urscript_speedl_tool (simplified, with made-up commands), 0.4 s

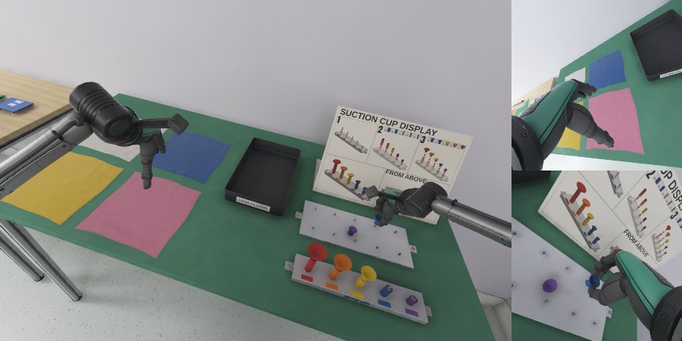R 440 552 450, 9 100 -2, 28 0 96, 22, tips 15 29 123, 23 66 125, 6 66 124, -10 42 58, -22 41 53. L -188 391 424, 0 100 0, 5 0 -100, 96, tips 15 12 123, 21 -106 124, 4 -106 125, -13 -107 122, -28 -104 102. Base. Camera 619, 8 67 74, 99 -11 0

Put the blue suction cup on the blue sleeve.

right: speedl(in_tool([-0.010, -0.115, -0.043, 0.00, -0.02, 0.00]), a=5)
right: rq_move(236)
right: set_thumb([0.000, 0.000, 0.000])
right: set_index([0.000, 0.000, 0.000])
right: set_middle([0.000, 0.000, 0.000])
right: set_ring([0.000, 0.000, 0.000])
right: set_little([0.000, 0.000, 0.000])
left: speedl(in_tool([0.000, 0.000, 0.000, 0.00, 0.00, 0.00]), a=5)
left: rq_move(0)
left: set_thumb([0.000, 0.000, 0.000])
left: set_index([0.000, 0.000, 0.000])
left: set_middle([0.000, 0.000, 0.000])
left: set_ring([0.000, 0.000, 0.000])
left: set_little([0.000, 0.000, 0.000])
set_base([0.000, 0.000, 0.000])
